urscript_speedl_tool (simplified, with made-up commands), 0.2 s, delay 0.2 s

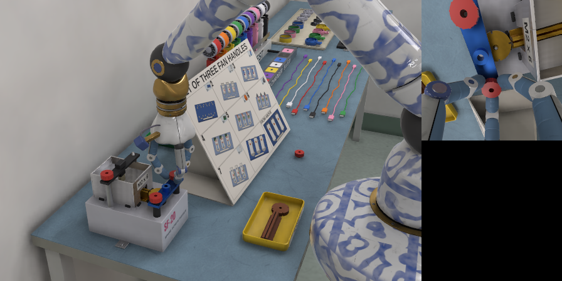R -76 586 906, 1 100 1, -37 -1 93, 19, tips 0 -18 146, 15 8 146, -15 9 146. Base. Camera 714, 0 49 87, 100 0 0

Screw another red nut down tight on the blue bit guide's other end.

speedl(in_tool([0.002, -0.001, 0.000, 0.00, 0.00, 1.09]), a=5)
rq_move(247)
set_thumb([0.000, 0.000, 0.000])
set_index([-0.003, 0.007, 0.003])
set_middle([-0.007, -0.004, 0.000])
set_base([0.000, 0.000, 0.00])
